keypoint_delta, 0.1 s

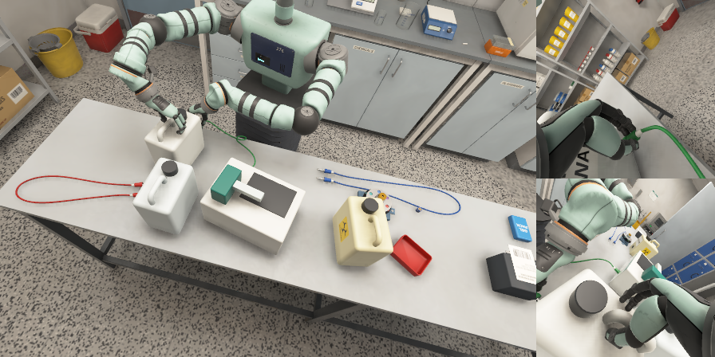R -230 669 589, 0 100 0, 89 0 -47, 40, tips 13 12 104, 21 67 105, 4 63 105. L -183 796 718, -3 99 -13, 96 0 -27, 9, tips 12 -28 104, 21 -48 105, 7 -52 106. Base. Camera 853, 9 85 52, 99 -11 0

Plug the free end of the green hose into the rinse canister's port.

R501501499486500507511501494t500495500i499504500m501505501 L500500498492501504510501499t506482493i497507497m498514493 B500500500
